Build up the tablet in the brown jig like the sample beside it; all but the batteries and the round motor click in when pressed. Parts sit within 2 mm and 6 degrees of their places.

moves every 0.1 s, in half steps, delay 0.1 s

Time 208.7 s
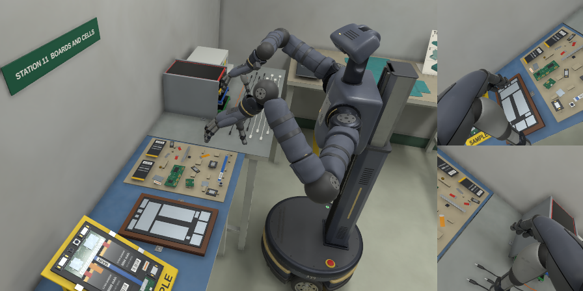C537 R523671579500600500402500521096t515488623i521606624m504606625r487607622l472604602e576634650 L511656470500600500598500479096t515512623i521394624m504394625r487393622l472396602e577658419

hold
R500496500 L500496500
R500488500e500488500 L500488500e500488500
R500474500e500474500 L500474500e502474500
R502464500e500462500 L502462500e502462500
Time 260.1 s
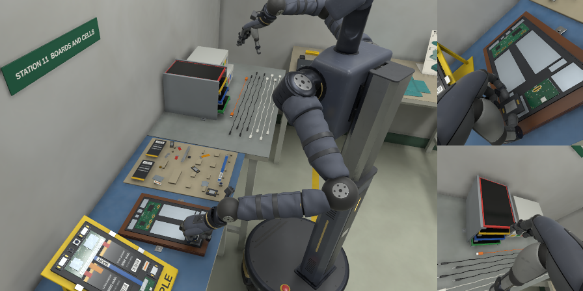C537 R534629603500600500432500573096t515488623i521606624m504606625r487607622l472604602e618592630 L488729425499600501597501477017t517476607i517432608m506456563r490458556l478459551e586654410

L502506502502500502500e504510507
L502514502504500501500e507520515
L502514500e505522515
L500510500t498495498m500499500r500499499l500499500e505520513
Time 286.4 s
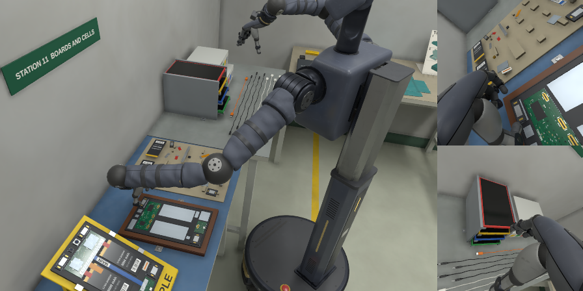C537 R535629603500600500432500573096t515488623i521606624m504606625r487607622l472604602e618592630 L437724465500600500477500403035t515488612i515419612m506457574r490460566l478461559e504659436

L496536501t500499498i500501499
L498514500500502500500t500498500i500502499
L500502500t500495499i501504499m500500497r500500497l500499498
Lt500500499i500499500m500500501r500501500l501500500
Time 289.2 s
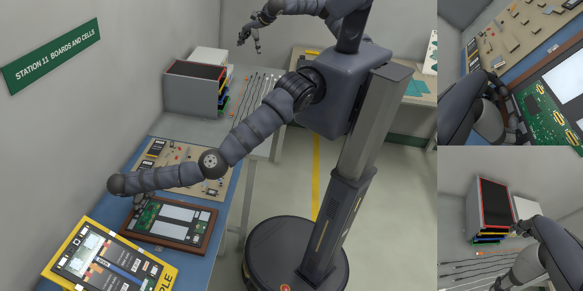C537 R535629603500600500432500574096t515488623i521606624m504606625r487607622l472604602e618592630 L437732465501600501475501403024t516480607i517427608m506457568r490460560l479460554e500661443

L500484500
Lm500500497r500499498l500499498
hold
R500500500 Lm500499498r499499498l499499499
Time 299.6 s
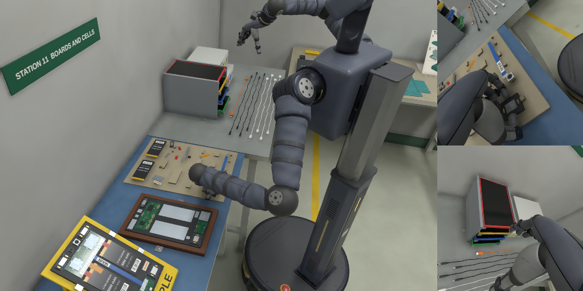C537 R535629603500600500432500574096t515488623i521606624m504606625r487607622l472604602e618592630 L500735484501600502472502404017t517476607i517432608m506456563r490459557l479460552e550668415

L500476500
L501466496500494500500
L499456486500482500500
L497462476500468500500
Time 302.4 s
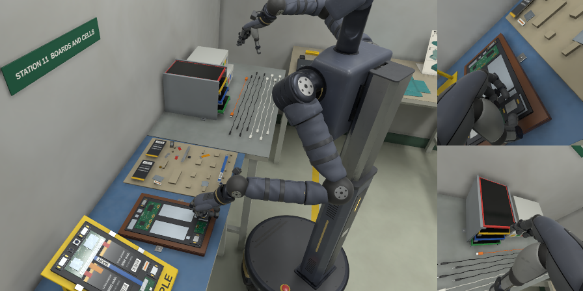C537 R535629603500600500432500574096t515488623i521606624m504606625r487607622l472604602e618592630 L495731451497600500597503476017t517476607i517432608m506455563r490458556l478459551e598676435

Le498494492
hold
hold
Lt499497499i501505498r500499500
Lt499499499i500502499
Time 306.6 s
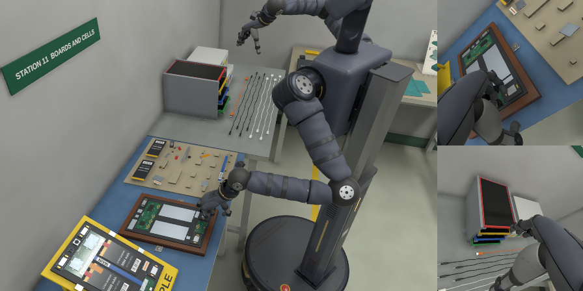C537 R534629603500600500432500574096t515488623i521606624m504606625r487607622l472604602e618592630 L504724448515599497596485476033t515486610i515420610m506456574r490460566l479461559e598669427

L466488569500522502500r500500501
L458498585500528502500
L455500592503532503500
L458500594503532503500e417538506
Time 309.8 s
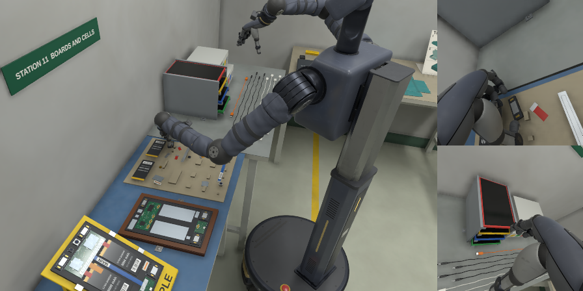C537 R535629603500600500432500574096t515488623i521606624m504606625r487607622l472604602e618592630 L451732560500600501503501400033t515486609i515420609m506456574r490460566l479461559e507680482

L500512500
hold
Lt501500500
hold
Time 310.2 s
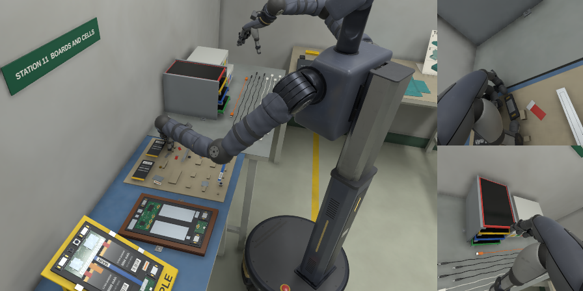C537 R535629603500600500432500574096t515488623i521606624m504606625r487607622l472604602e618592630 L451735560500600501503501400033t515486609i515420609m506456574r490460566l479461559e507680483

L500502500t502496498i501504498
Lt501495498i501505498
L500504500
L500502500t501495499i501505500
Li501505500
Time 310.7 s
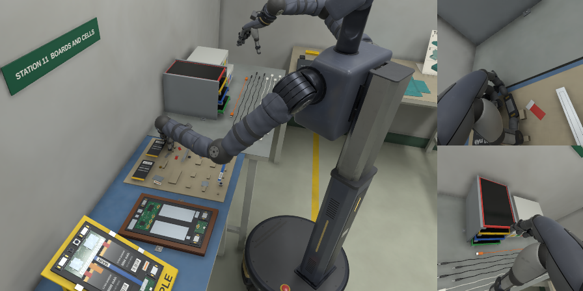C537 R535629603500600500432500574096t515488623i521606624m504606625r487607622l472604602e618592630 L451735560500600501503501400027t516482607i516424608m506456574r490460566l479461559e507680483

Lt500501500i500501500
Lt500498500i500502499m500500499r500500499
Lt499497499i500503498m500500497r500500497l500500498
Lt500496499i501504499
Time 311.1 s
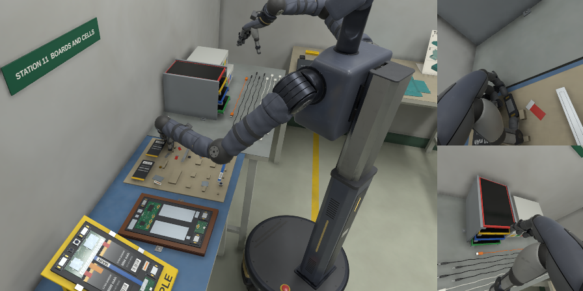C537 R535629603500600500432500574096t515488623i521606624m504606625r487607622l472604602e618592630 L451735560500600502503502400024t516481607i517426608m506456573r490460565l479461559e507680483

Lt500496499m500500497r500500497l500500497
L500494500m500500497r500500497
L500486500i500504499m500500497l500500498
L500478500t500496499m500500497r500499498l500499498
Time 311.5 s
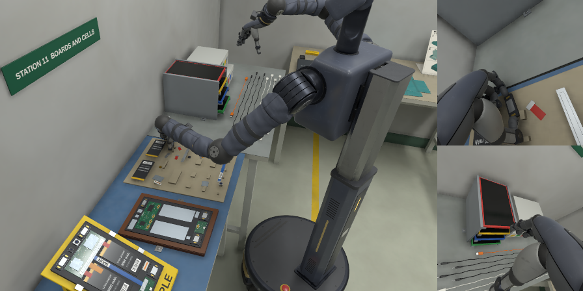C537 R535629603500600500432500574096t515488623i521606624m504606625r487607622l472604602e618592630 L451735560500600502503502400024t516480606i517426608m506456569r490460561l479461556e507680483

L499470496500498500500t500495499i500505498m500500497r500499498l501499498
L498458482500486500500e507506476
L495454462500474500500m500500497r500499497l500499498
L491468443500462500500
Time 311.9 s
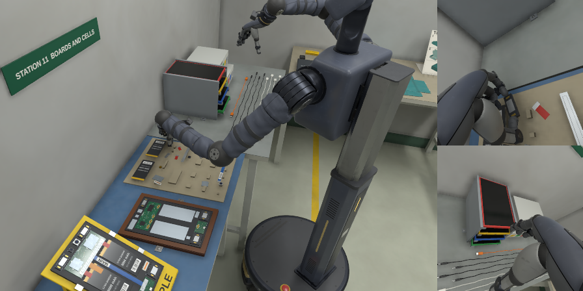C537 R534629603500600500432500574096t515488623i521606624m504606625r487607622l472604602e618592630 L451727557500600501510501401024t516480607i516426607m506456566r490459559l479460554e508681480

L488488427500452500500
L488500421500446500500i501506499m500499499r499499498l500499498
L488502421500444500500
L489500423500446500500
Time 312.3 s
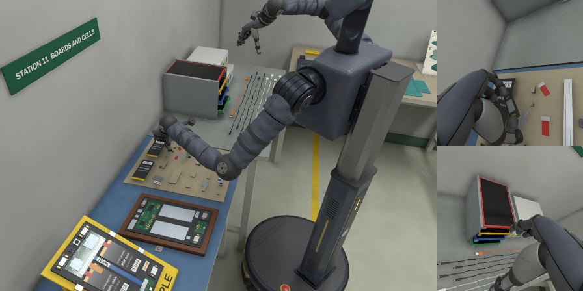C537 R534629603500600500432500573096t515488623i521606624m504606625r487607622l472604602e618592630 L448725542499600501545502411024t516480607i517427608m506456564r490458556l478458551e514684467

L489500423498446498500
L489500423498446498500e547520479
L489502423500446500500
L488502421500446500500
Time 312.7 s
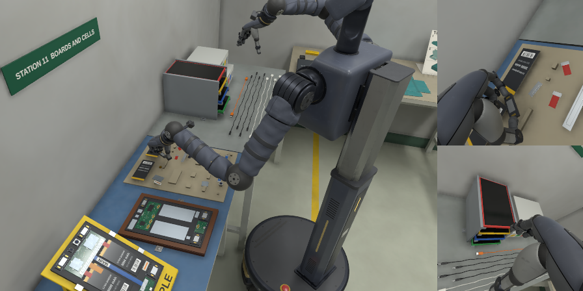C537 R535629603500600500432500574096t515488623i521606624m504606625r487607622l472604602e618592630 L446725525499600501577501436024t516480607i517427608m506455563r490458556l478458551e523688459

L488500421498446500500
L491500422498446500500
L489502423498446500500
L489502423498446498500
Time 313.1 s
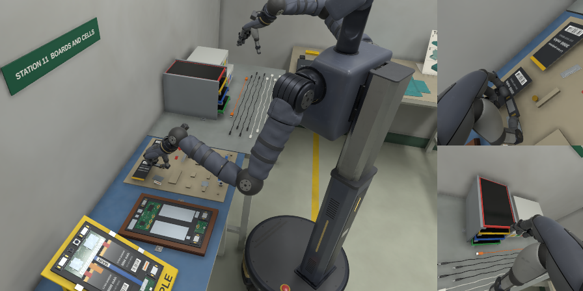C537 R535629603500600500432500574096t515488623i521606624m504606625r487607622l472604602e618592630 L443725507498600500596502472024t516480607i517427608m506455563r490458556l478458551e532692457

L489500423500446498500
L489500423500446500500
L489502423498446500500
L487502423498446500500
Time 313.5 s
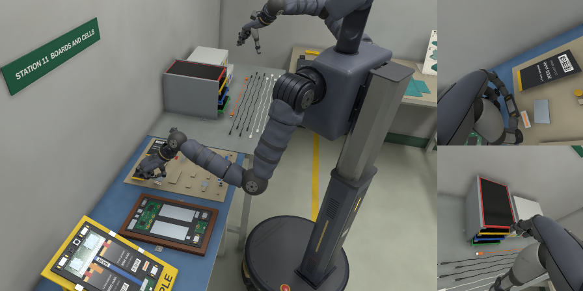C537 R535629603500600500432500574096t515488623i521606624m504606625r487607622l472604602e618592630 L440725490499600500599501512024t516480607i517427608m506455563r490458556l478458551e537694460

L487500423498446500500
L489500423498446498500
L489500423498446498500
L487500423498446500500
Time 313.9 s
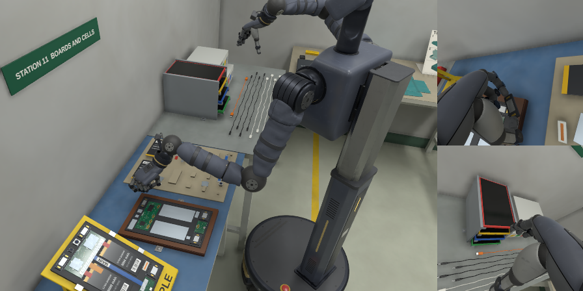C537 R535629603500600500432500574096t515488623i521606624m504606625r487607622l472604602e618592630 L438725475499600499589501546024t516480607i517427608m506455563r490458556l478458551e536695464

L487500423500446500500
L487500423500446500500
L488500421498446500500
L488500421498446498500
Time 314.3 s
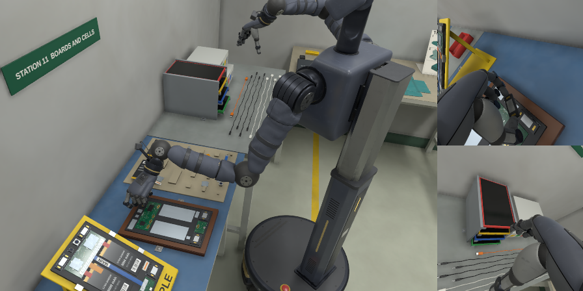C537 R535629603500600500432500574096t515488623i521606624m504606625r487607622l472604602e618592630 L435725458500600499563501578024t516480607i517427608m506455563r490458556l478458551e530693468

L489502425498448498500e452476498
L490514439498458500500
L494526454498470500500
L497522478500484500500
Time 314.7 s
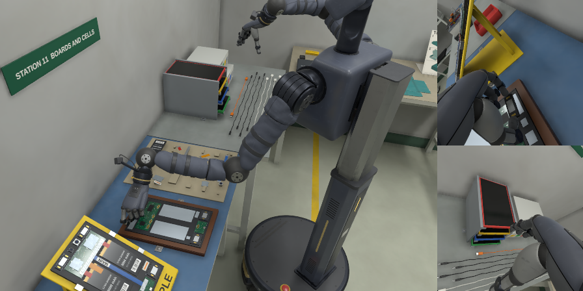C537 R534629603500600500432500574096t515488623i521606624m504606625r487607622l472604602e618592630 L433727441501600498528502596024t516480607i517427608m506455563r490458556l478458551e521689468

L499508494
hold
hold
L502506500497500505500
L504512499495502507500
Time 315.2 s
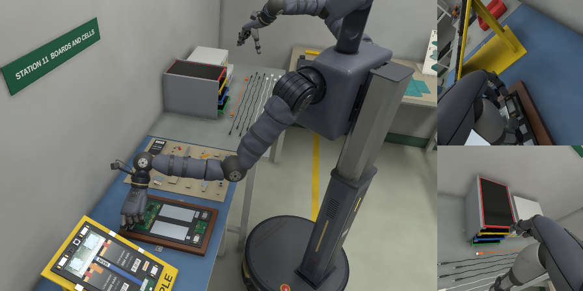C537 R535629603500600500432500574096t515488623i521606624m504606625r487607622l472604602e618592630 L432729439501600498523502597024t516480607i517427608m506455563r490458556l478458551e519688469

L502514500497502505500
L500510500
L500506500
hold
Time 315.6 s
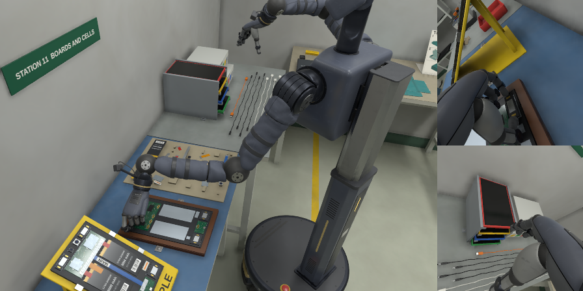C537 R535629603500600500432500574096t515488623i521606624m504606625r487607622l472604602e618592630 L432732439497600496524505597024t516480607i517427608m506455563r490458556l478458551e521689468

hold
hold
Lt501496499i501504498r500499500
Lt500499500i500501500r500499500
Lt500501500i500499500r500501500
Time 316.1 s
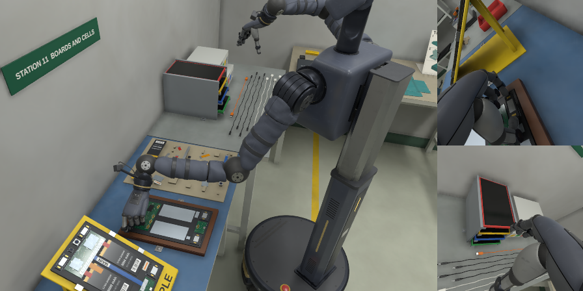C537 R535629603500600500432500574096t515488623i521606624m504606625r487607622l472604602e618592630 L432732439497600496524505597024t516480607i517427608m506455563r490458556l478458551e521689468

Lt498502500i500498500r500501500
Lt498503501i499497500
Lt500502501i499496500m500501502r500500502l500501501
Lt501501500m500501506l500502504
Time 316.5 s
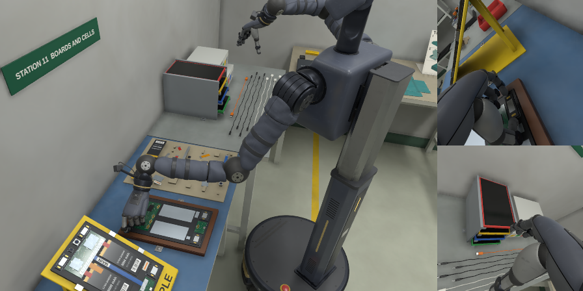C537 R534629603500600500432500574096t515488623i521606624m504606625r487607622l472604602e618592630 L432732439497600496524505597028t515483607i516424608m506455563r490458556l478458551e521689468

Lt500501500l500501503
Lt500501500r500500502l500500503
Lm500500503l500500503
Lr500500502l501500502
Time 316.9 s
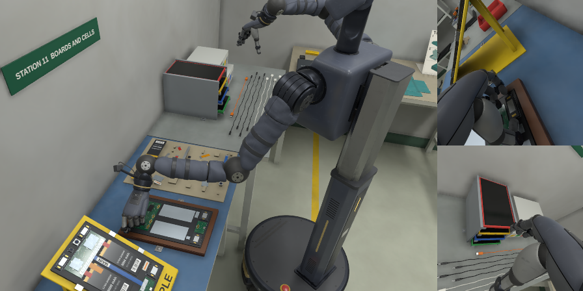C537 R535629603500600500432500574096t515488623i521606624m504606625r487607622l472604602e618592630 L432732439497600496524505597029t515484607i516422608m506456569r490458559l478459554e521689468

Lr500500502
Ll501500501
L500498502t500504504i499495506m500500501r500500502
L501484506508500498500t500511513i500494512m500500502r500500502l500500501
L503472514513500495500t499511512i499494510m500500502r500500502l500500501
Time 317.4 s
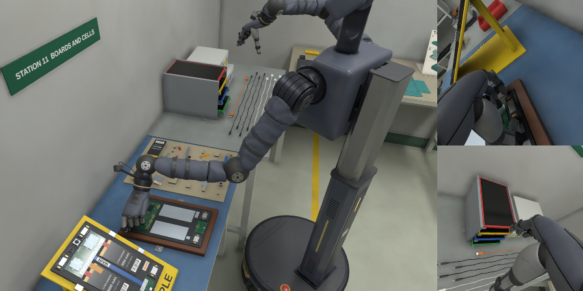C537 R535629603500600500432500574096t515488623i521606624m504606625r487607622l472604602e618592630 L432732439497600496524505597031t515484608i515421610m506456571r490458561l478459557e521689468

L505468523517500494500t498507507i500496505m500500502r500500502
L507470531517500494500t499501501r500500502l500501501
L508482533517500494500
L507494531515500493500t501499500r500501501
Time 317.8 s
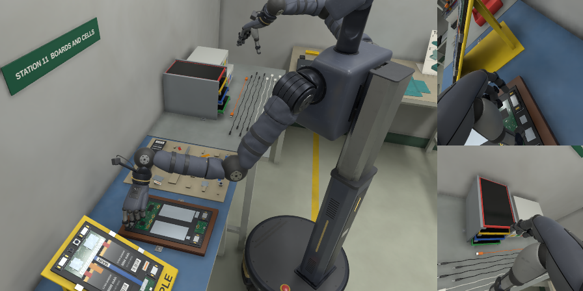C537 R534629603500600500432500574096t515488623i521606624m504606625r487607622l472604602e618592630 L433726443500600506524494597044t514494620i515414620m506456574r490458563l478460558e520688470

L504504520509500496500r500501501l501500501
L502512508
L500520502r500501501l501500501
L502528500l500501501
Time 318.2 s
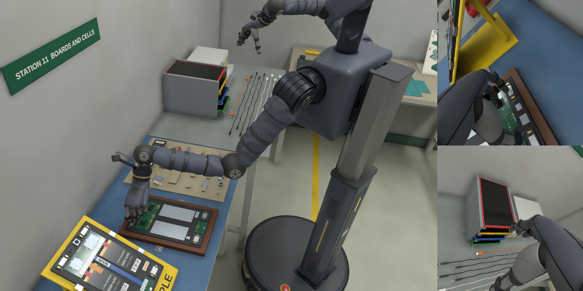C537 R534629603500600500432500574096t515488623i521606624m504606625r487607622l472604602e618592630 L435726449504599515524485596043t515493620i515413620m506456574r490459565l479460559e519688473

L502532500
L502540502
L503540503i500497503
Li501495503
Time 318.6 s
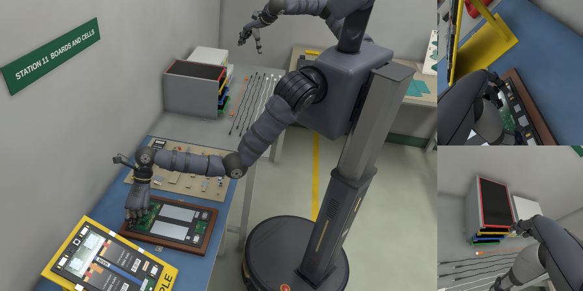C537 R536629603500600500432500573096t515488623i521606624m504606625r487607622l472604602e618591630 L434728448501599513524488596041t515493620i515417618m506456574r490460566l478461560e519688472

Li501494504
Li501492504
L503532505t500498497i500498497
L501514506t501489488i501508489
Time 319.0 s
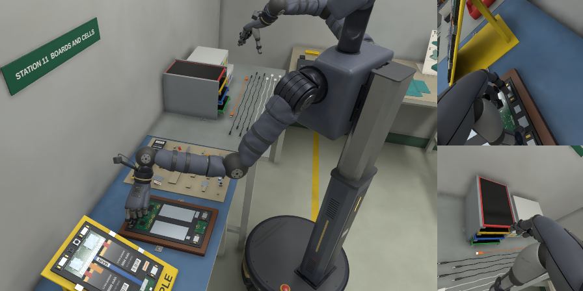C537 R536629603500600500432500573096t515488623i521606624m504606625r487607622l472604602e618592630 L434728448501599511524489597041t515493620i515418619m506456574r490460566l478461560e520688473

L501492504t501488487
L500472502t501490491i502511494
L503464503t501493496i501508498
L513470522500500500500t501490499
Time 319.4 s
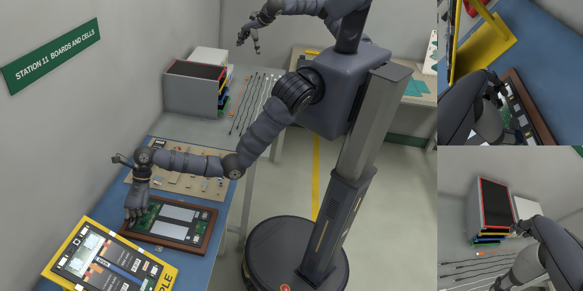C537 R534629603500600500432500573096t515488623i521606624m504606625r487607622l472604602e618592630 L434726449504599514524485596025t516481607i516426608m506456574r490460566l478461560e519688473

L520478543498500500500i501505500
L528492568496500499500t499503500i500501499e527516527
L535498582496500499500t500502500i501505499m500500498r500499498l501499498
L541500589494500501500t501500500i500502500m500500501r500499500l501500500
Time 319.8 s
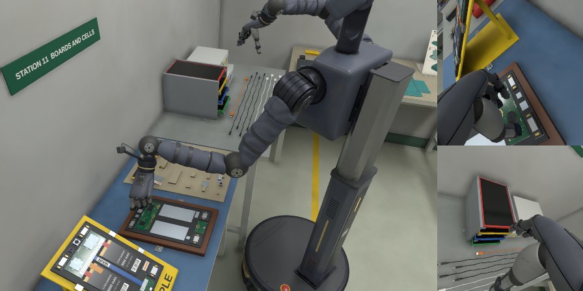C537 R535629603500600500432500574096t515488623i521606624m504606625r487607622l472604602e618592630 L438721457503599513524487596013t517473606i517433608m506456574r490460566l478461560e522690477

L541498591t501497500m500500501r500500501
L541500591496500501500t500499500l500500501
L541500591494500501500t500498499i500503499m500500499r500500499l500500499
L541502591494500501500t500498500i500500501m500499500r499500500l499500500
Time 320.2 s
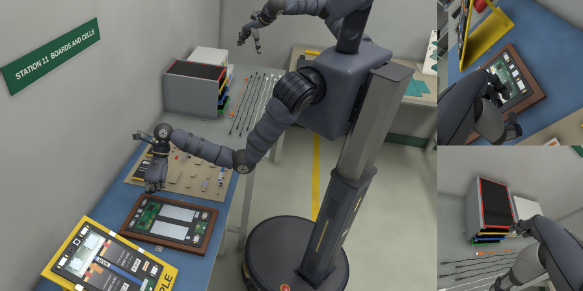C537 R535629603500600500432500574096t515488623i521606624m504606625r487607622l472604602e618592630 L447721477502600509524491597013t517473606i518435608m506457574r490460566l479461560e530693486

L541500591496500501500t500498500i500502500m500500499r500500499l500500499
L541500591496502501500i500499500m500500501r500500501l500500501e525500539
L541500589494502499500l501500500
L541500589494500499500e518496535
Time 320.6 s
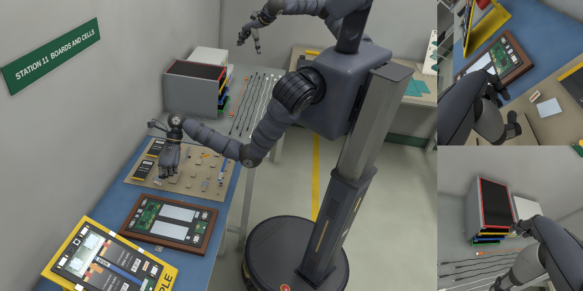C537 R535629603500600500432500574096t515488623i521606624m504606625r487607622l472604602e618592630 L456721497501600505524495597010t517471606i518436608m506456574r490460566l479461559e537694496

L539500592496500501500e510496524
L539500590496500501500e507496523
L541504589496500501500e516490542
L541514591496500501500e522488550
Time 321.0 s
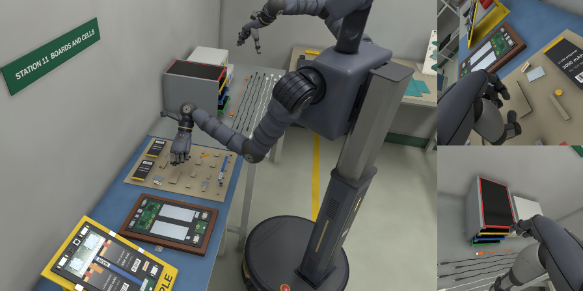C537 R535629603500600500432500574096t515488623i521606624m504606625r487607622l472604602e618592630 L465721516500600500524500597010t517471606i518435607m506457574r490460566l479461559e540693502

L540528587496500501500e516488544
L532536571496500501500e506492525
L522536550e496494511
L512524526e495498503
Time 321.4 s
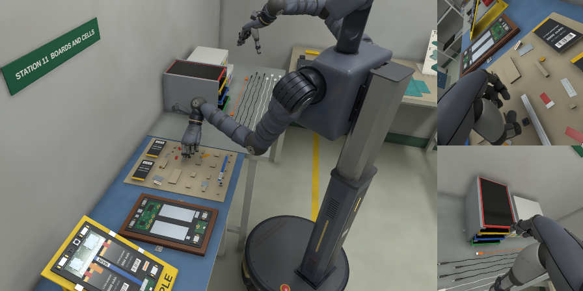C537 R535629603500600500432500574096t515488623i521606624m504606625r487607622l472604602e618592630 L473726534499600497524503597010t517471606i518435607m506457574r490460566l479461559e543691511

hold
L500500500500500500500
hold
hold
L498514500e492500494
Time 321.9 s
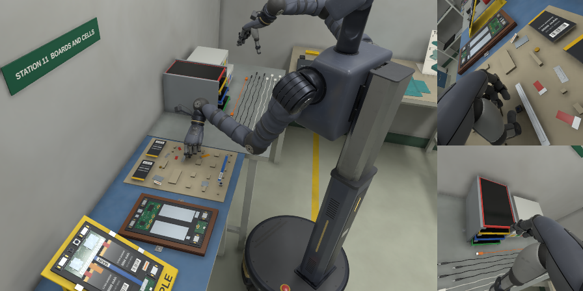C537 R535629603500600500432500573096t515488623i521606624m504606625r487607622l472604602e618592630 L475729537499600496524504597010t517471606i518435607m506457574r490460566l479461559e543691511

L498526500500498500500e485500489
L498528500e485500489
L500522500500498500500e490502492
L502512500
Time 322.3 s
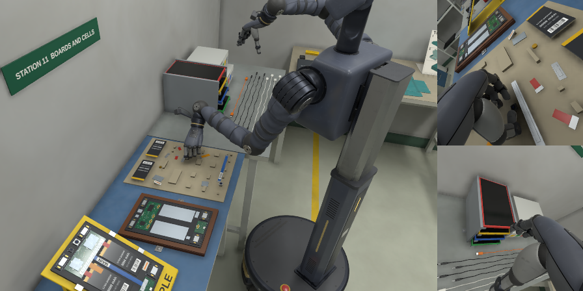C537 R535629603500600500432500574096t515488623i521606624m504606625r487607622l472604602e618592630 L475734537499600496523504597010t517471606i518435607m506457574r490460566l479461559e540691510

hold
hold
hold
Lt500496500i500504500
Lt500495500i500505500
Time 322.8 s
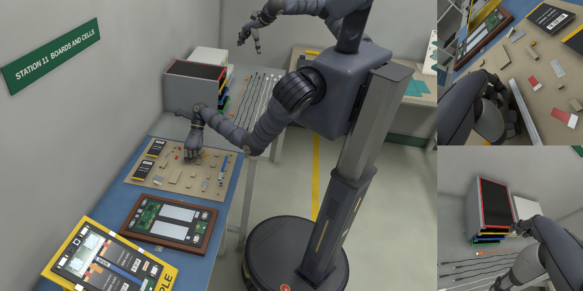C537 R535629603500600500432500574096t515488623i521606624m504606625r487607622l472604602e618592630 L475735537499600496523504597010t517471606i518435607m506457574r490460566l479461559e540691509

hold
L500500500i500505500
Lt500499500i500505500
Lt500498500i500505500
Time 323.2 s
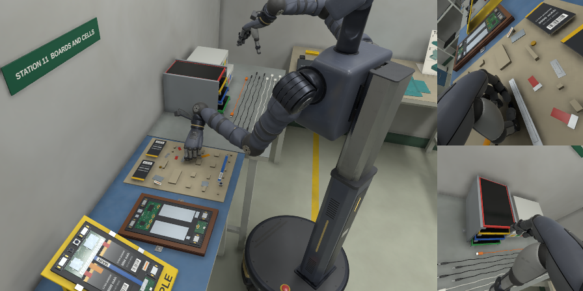C537 R535629603500600500432500574096t515488623i521606624m504606625r487607622l472604602e618592630 L475735537499600496523504597003t517466606i518440608m506457574r490460566l479461559e540691509

Lt500498500i500505500
Lt500500499i500501499
Lt501498498i501503497m500500497r500500498l500500498
Lt501496498i501504497r500500497
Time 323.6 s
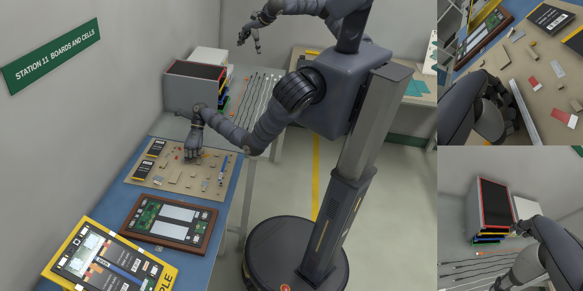C537 R535629603500600500432500574096t515488623i521606624m504606625r487607622l472604602e618592630 L475735537499600496523504597001t517466606i518443608m506457574r490460566l479461559e540691509

Lt501495498i501505498m500500497r500500497l501500497
Lm500500497r500500497
Lm500500497r500500497l501499497
Lm500500497r500500497
